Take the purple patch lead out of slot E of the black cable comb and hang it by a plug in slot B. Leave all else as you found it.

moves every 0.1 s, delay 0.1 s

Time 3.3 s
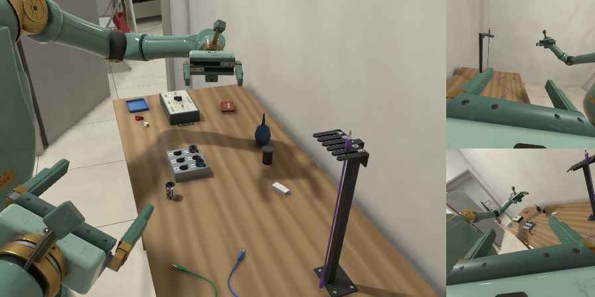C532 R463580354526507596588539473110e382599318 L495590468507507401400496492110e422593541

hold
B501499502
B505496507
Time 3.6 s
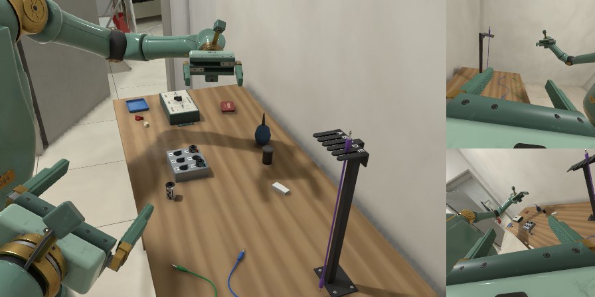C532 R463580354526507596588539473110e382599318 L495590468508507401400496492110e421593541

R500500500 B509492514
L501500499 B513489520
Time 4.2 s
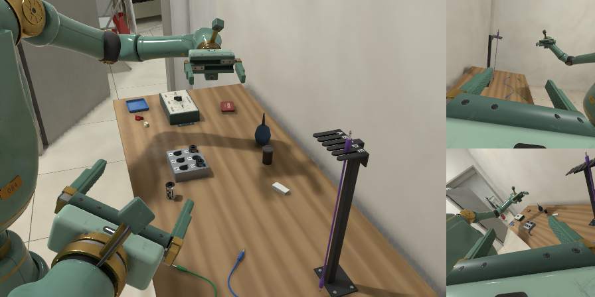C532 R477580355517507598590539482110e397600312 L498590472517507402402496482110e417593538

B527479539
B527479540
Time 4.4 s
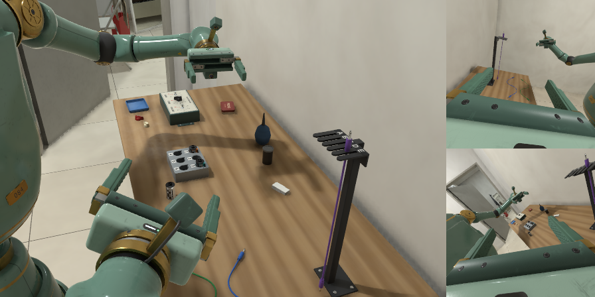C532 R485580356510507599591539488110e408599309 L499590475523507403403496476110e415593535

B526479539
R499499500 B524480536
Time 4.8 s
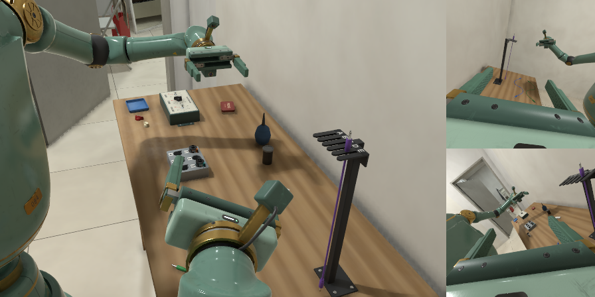C532 R502580360498507600592539500110e435599304 L501590479535507407407496464110e409593528

B516488523
B511491517
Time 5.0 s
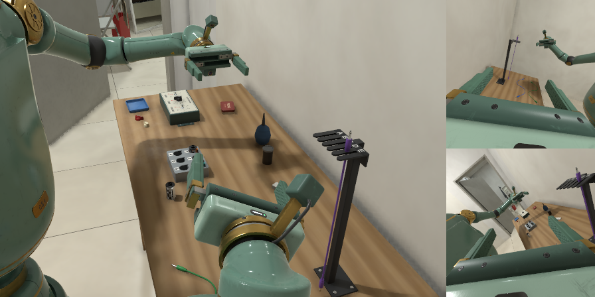C532 R506580362495507600592539502110e439599303 L501590481538507408408496461110e408593527

B506494510
hold
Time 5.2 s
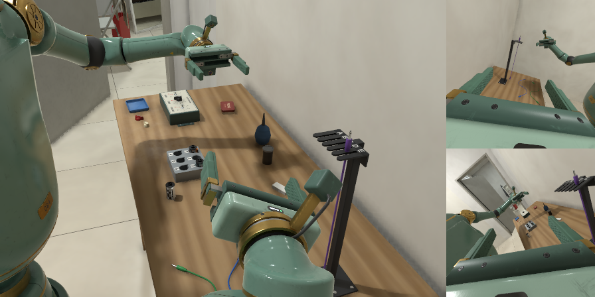C532 R509580363492507599592539505110e444599303 L501590482540507409409496459110e407593526

hold
hold
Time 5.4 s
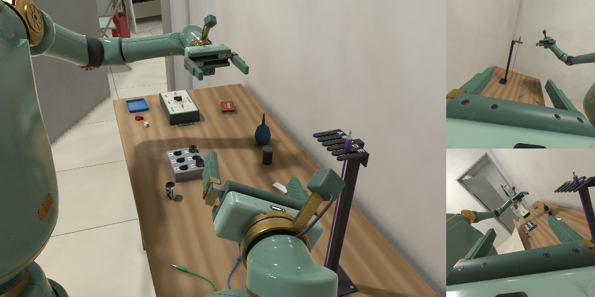C532 R509580363492507599592539505110e445599302 L501590482541507409409496459110e407593525

hold
hold
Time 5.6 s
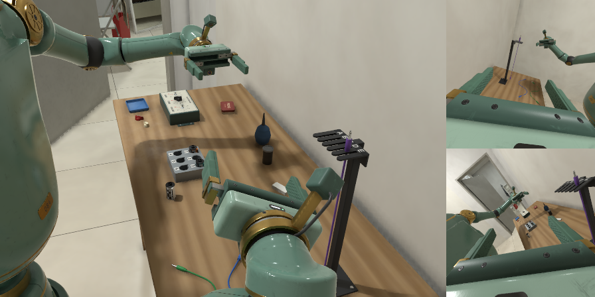C532 R509580363492507599592539505110e445599302 L501590482541507409409496459110e407593525

hold
hold
hold
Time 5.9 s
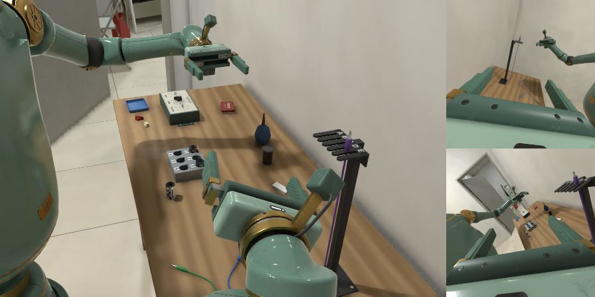C532 R509580363492507599592539505110e445599302 L501590482541507409409496459110e407593525

R501499501499501500500
R503499502498503500493
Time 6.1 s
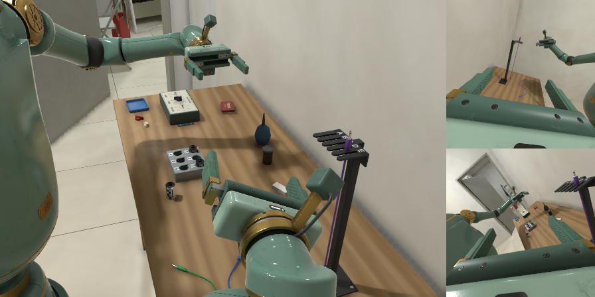C532 R509580363492507599592539504110e445599302 L501590482541507409409496459110e407593525

R506498505496506500500
R508498508493509501492
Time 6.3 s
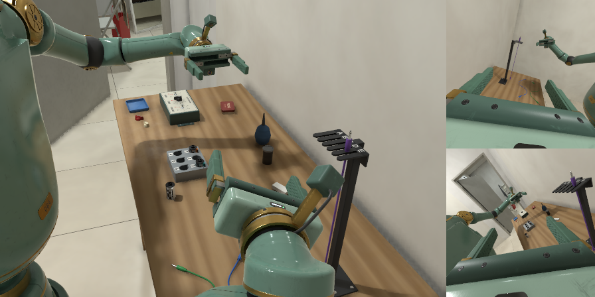C532 R511580364497510599592539499103e445600303 L501590482541507409409496459110e407593526

R512498510491511502500
R514497510490513501492
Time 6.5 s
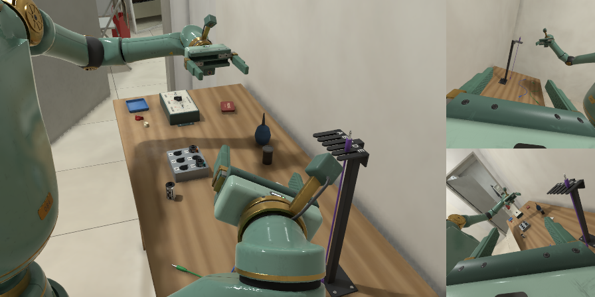C532 R513579367505517598591540488095e446599303 L501590482541507409409496459110e407593526

R515497511489515501500
R515497511488515501492
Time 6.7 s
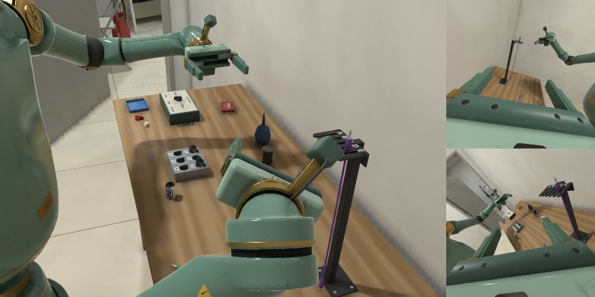C532 R516579368513523596589540479087e446599303 L501590482541507409409496459110e407593525

R515497511488515501500
R515497511488515502492
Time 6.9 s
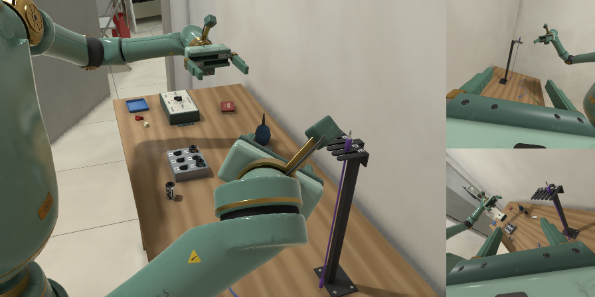C532 R520578371523533592586538465079e447598303 L501590482541507409409496459110e407593526

R515496510489515502500
R515496510489515501492e512489508
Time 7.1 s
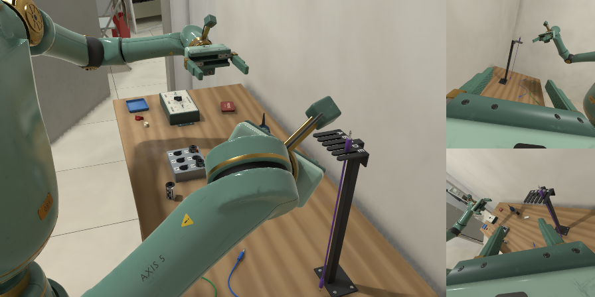C532 R523578373532541585580536452071e449596303 L501590482541507409409496459110e407593526

R515497510488515501500
R515497510488515501492
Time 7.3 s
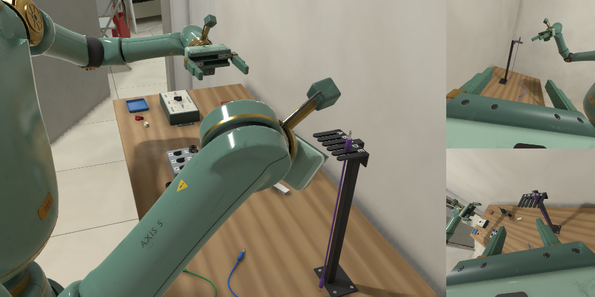C532 R527577376541549577574532440063e451593305 L501590482541507409409496459110e407593526

R514496509488515501500
R513496509488515501492
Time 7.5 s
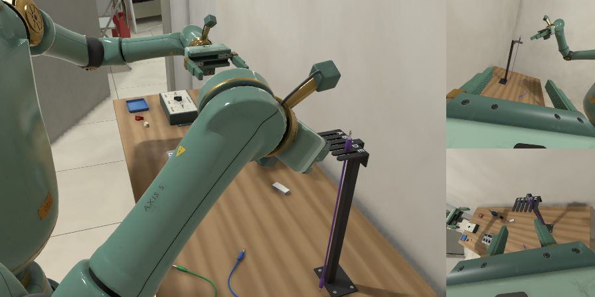C532 R530577378549556567566526430055e455589307 L501590482541507409409496459110e407593526

R513496509489514502500e516469506
R513496509489514502493e516461504
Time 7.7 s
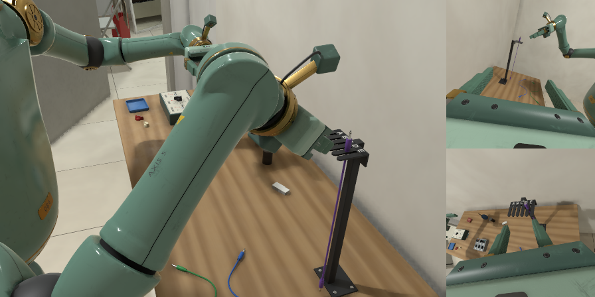C532 R534576381556564553555519419047e460581309 L501590482541507409409496459110e407593525

R513495508488515501500e515459507
R512495508489514501500e514460512
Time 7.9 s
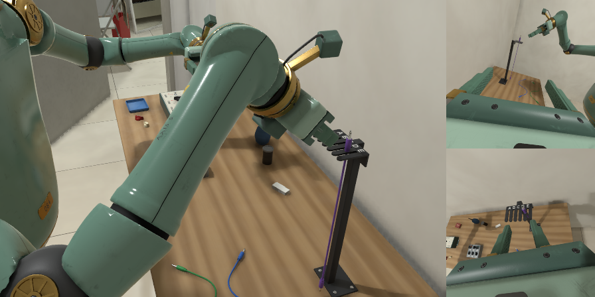C532 R536575382560567544548514413040e462576310 L501590482541507409409496459110e407593525

R510496507490512501500e511465514
R508497505492510501500e508471514
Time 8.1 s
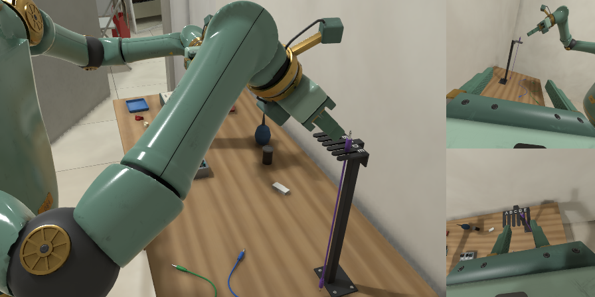C532 R539574384563571531538507408040e465567312 L501590482541507409409496459110e407593525

R505497503495507501500e505479510
R502498502497503501500e503487507
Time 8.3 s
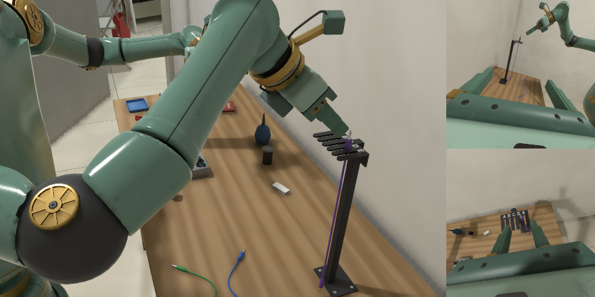C532 R541574385564573523532502405040e467561316 L501590482541507409409496459110e407593525

R501499500
R500499500500500500500
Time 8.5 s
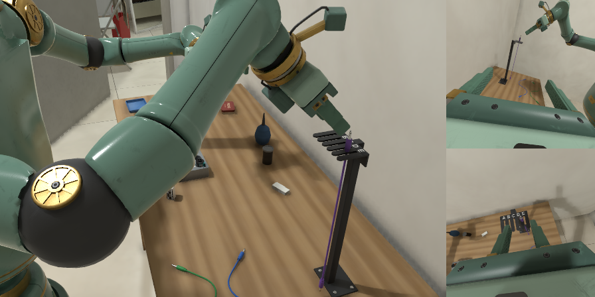C532 R542573385564574520530500405040e467558317 L501590482541507409409496459110e407593526

hold
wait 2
R500501500
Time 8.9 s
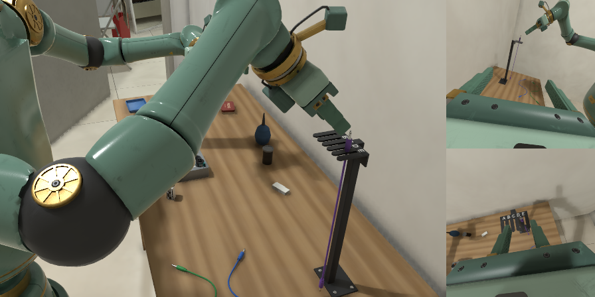C532 R542573385564574520530500405040e468557317 L501590482541507409409496459110e407593526

R502504501500500500495e500497500
R505508502e500495500
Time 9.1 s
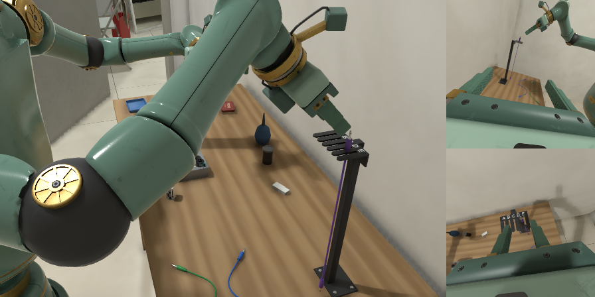C532 R542574385564574521530500405040e468558317 L501590482541507409409496459110e407593526

R508511502500500500495e501496502
R510514503e501498504
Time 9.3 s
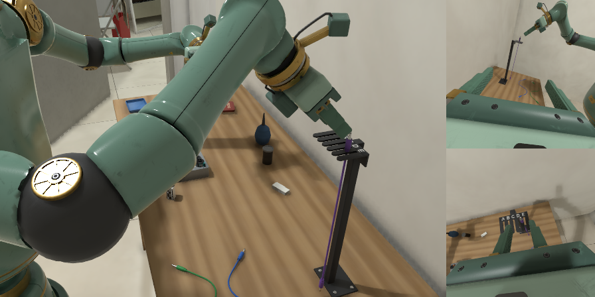C532 R544577386564574520530500405031e468556318 L501590482541507409409496459110e407593526

R512515504500500500496e501500506
R511514504e502502508
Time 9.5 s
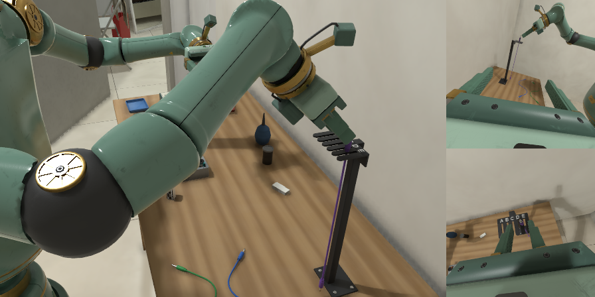C532 R546579386564574520530500405027e468556318 L501590482541507409409496459110e407593525

R509512503e501500505
R506508502e501500504
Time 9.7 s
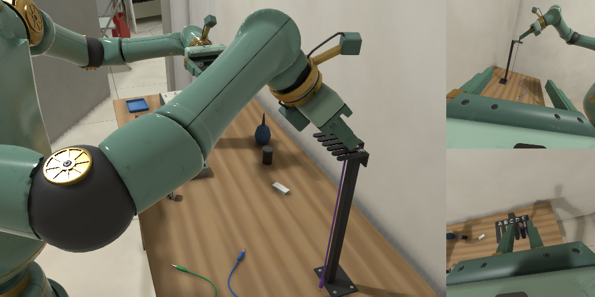C532 R549583387564574520530500405027e468556320 L501590482541507409409496459110e407593525

R504503501
hold
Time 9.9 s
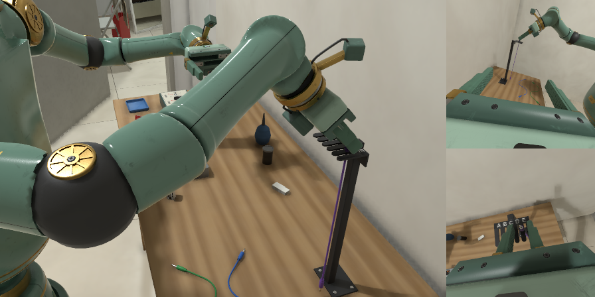C532 R550584387564574520530500405027e469556321 L501590482541507409409496459110e407593526

R500500500
R499500499500500500473
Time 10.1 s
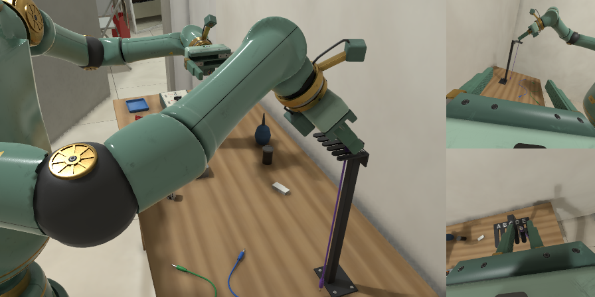C532 R550584388564574520530500405027e469556322 L501590482541507409409496459110e407593526

hold
hold
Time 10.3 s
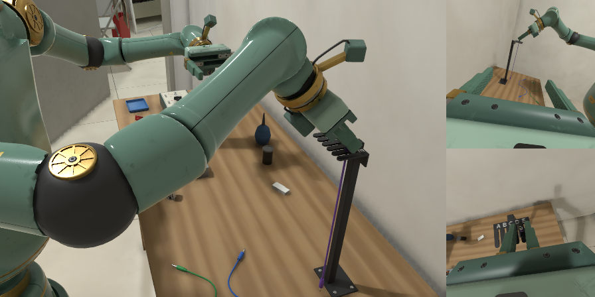C532 R550584387564574520530500405007e469556322 L501590482541507409409496459110e407593526

hold
hold
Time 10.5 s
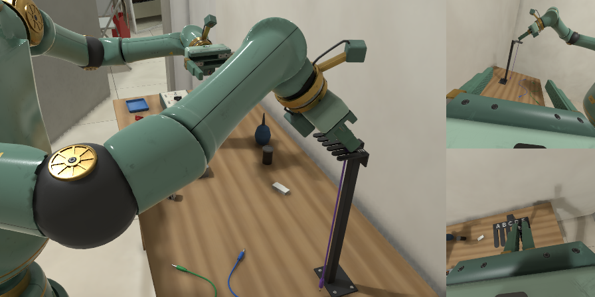C532 R550584387564574520530500405007e469557322 L501590482541507409409496459110e407593526

hold
hold
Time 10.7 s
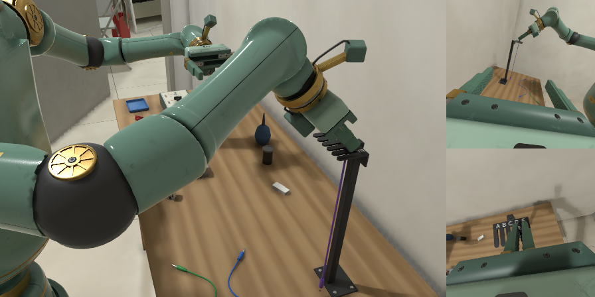C532 R550584387564574520530500405007e469557322 L501590482541507409409496459110e407593526

hold
R499499501
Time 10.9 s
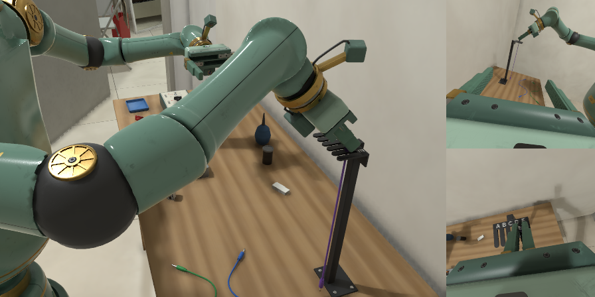C532 R550584387564574520530500405007e469556322 L501590482541507409409496459110e407593526

hold
hold
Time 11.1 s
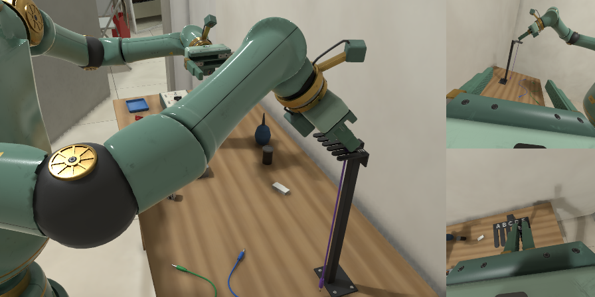C532 R550584387564574520530500405007e469556322 L501590482541507409409496459110e407593526

R499498499
R499498497
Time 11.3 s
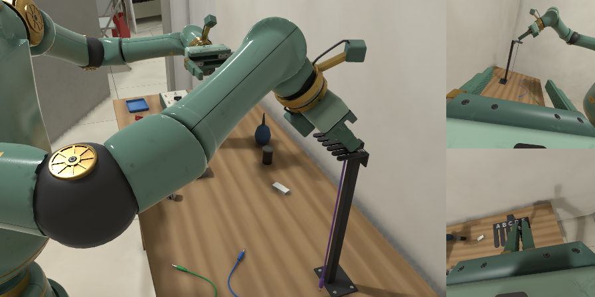C532 R550584387564574520530500405007e469556322 L501590482541507409409496459110e407593526

R495497494
R489496493
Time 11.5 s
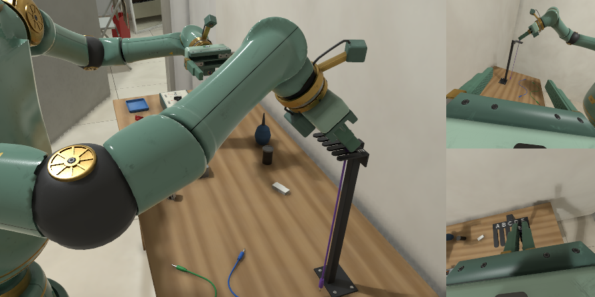C532 R550584387564574520530500405007e469556321 L501590482541507409409496459110e407593526

R484496492
R482497493
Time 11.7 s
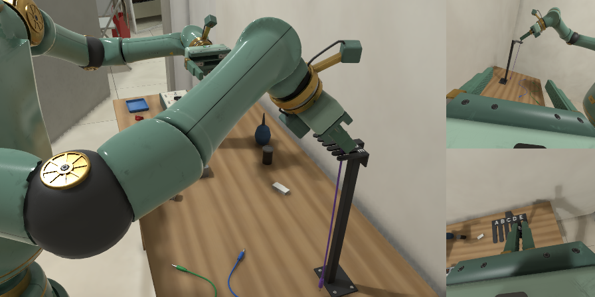C532 R547584385564574520530500405007e468556319 L501590482541507409409496459110e407593526

R481498499500500500500
R483500505
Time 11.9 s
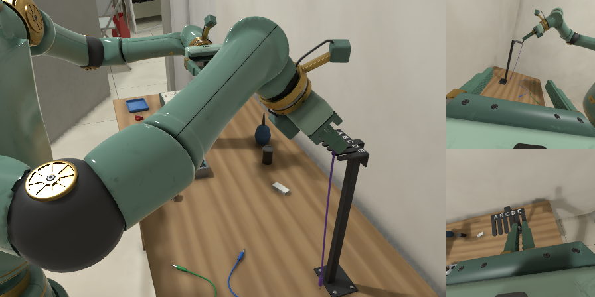C532 R543583384565574520530500405007e467556315 L501590482540507409409496459110e407593526

R487500512
R491500517e503494510
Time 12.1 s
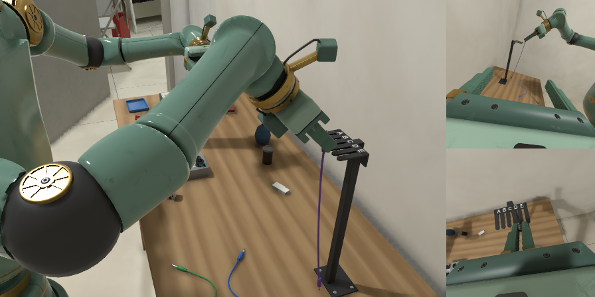C532 R539583387564574520530500405007e467556314 L501590482541507409409496459110e407593526

R495500517e503490511
R497499515e502492509
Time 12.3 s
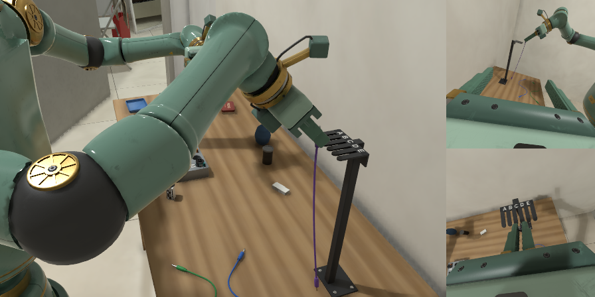C532 R538583390564574520530500405007e467555316 L501590482541507409409496459110e407593526

R498499510
R498499506
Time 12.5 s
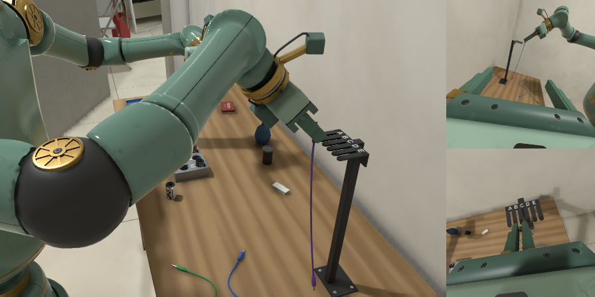C532 R538583393564574520530500405007e468553318 L501590482541507409409496459110e407593525

hold
hold
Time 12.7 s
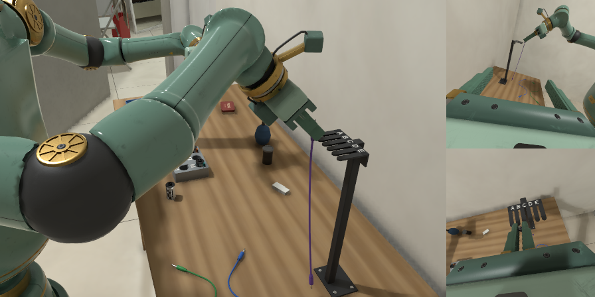C532 R538583394564574520530500405007e468553319 L501590482541507409409496459110e407593526

hold
hold
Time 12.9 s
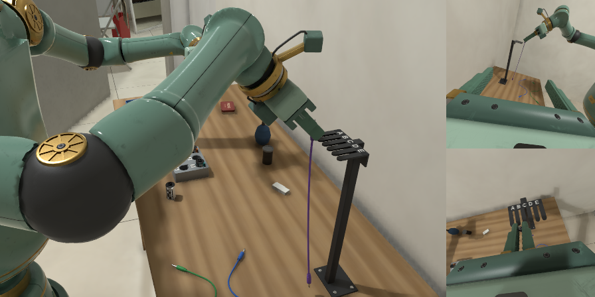C532 R538583394564574520530500405007e468553319 L501590482541507409409496459110e407593526

hold
R500500499
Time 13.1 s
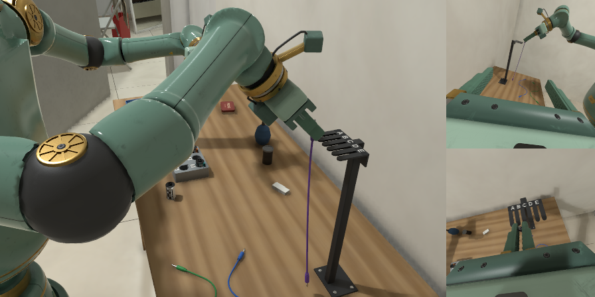C532 R538583394564574520530500405007e468553319 L501590482541507409409496459110e407593526

hold
hold
